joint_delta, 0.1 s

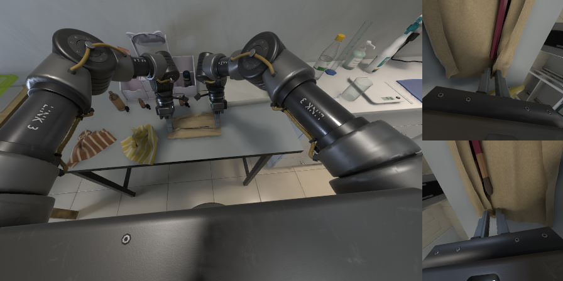R joints 95 -12 -141 48 -67 61 57, 544 -74 22, -45 -1 -89, 89 1 -45, 15. L joints 96 1 -133 59 -72 50 54, 533 147 22, -46 0 -89, -89 0 46, 12. Torso joints 627. Base. Head -5 58. Camera 119 -6 558, 53 -5 -85, -9 -100 0

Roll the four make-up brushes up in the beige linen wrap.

R511521544532490443513500 L510523531537506456525499 B500500500 E500500
